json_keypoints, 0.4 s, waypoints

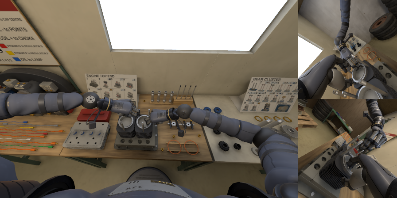R 413 -7 174, 17 28 -94, -7 96 28, 26, tips 15 27 124, 24 67 125, 7 67 125, -10 41 64, -21 38 58. L 411 99 263, 20 -33 -92, 5 95 -32, 24, tips 15 -27 124, 24 -67 125, 6 -67 125, -10 -40 66, -22 -39 59. Base. Head 2 49. Camera 128 2 739, 65 2 -76, 3 -100 0
{"right": {"points": [392.2, -41.1, 287.4, 414.7, -28.8, 168.0, 411.5, 14.8, 180.5], "thumb": [15.4, 26.6, 124.2], "index": [24.0, 67.1, 125.1], "middle": [6.5, 67.1, 125.3], "ring": [-10.2, 41.1, 63.8], "little": [-21.3, 38.3, 57.5]}, "left": {"points": [386.6, 137.8, 373.8, 411.8, 119.7, 255.8, 409.7, 77.7, 270.1], "thumb": [14.7, -27.1, 124.3], "index": [23.8, -66.5, 125.3], "middle": [6.2, -66.6, 125.5], "ring": [-9.6, -40.5, 65.9], "little": [-21.6, -39.4, 59.1]}, "base": [0.0, 0.0, 0.000], "head": [0.031, 0.864]}

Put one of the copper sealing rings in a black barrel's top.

{"right": {"points": [392.3, -41.2, 290.8, 415.2, -27.8, 171.6, 411.7, 15.7, 184.5], "thumb": [15.9, 26.3, 124.1], "index": [23.7, 67.0, 125.0], "middle": [6.3, 66.8, 125.2], "ring": [-10.2, 39.9, 65.8], "little": [-20.6, 39.2, 59.3]}, "left": {"points": [387.1, 137.4, 374.1, 411.5, 119.8, 255.8, 410.0, 77.7, 270.2], "thumb": [14.9, -27.5, 124.4], "index": [23.8, -66.8, 125.5], "middle": [6.2, -65.9, 125.5], "ring": [-9.6, -40.6, 65.9], "little": [-21.4, -39.4, 59.1]}, "base": [0.0, 0.0, 0.001]}
